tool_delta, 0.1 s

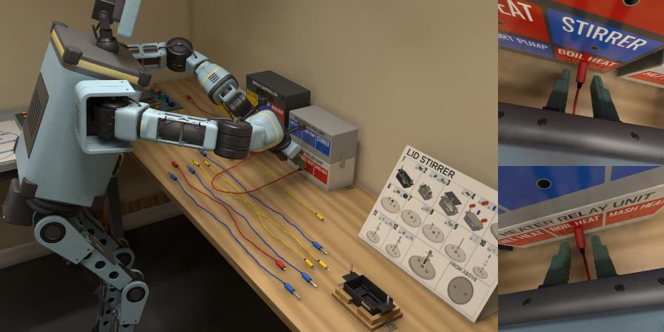R 176 903 1735, 51 80 33, 50 3 -86, 29. L 76 903 1904, 51 81 30, 53 -2 -85, 28. Base. Camera 970, 0 47 88, 100 0 0

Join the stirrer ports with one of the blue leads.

R493518469496500505500 L492494472506500492500 B500500500
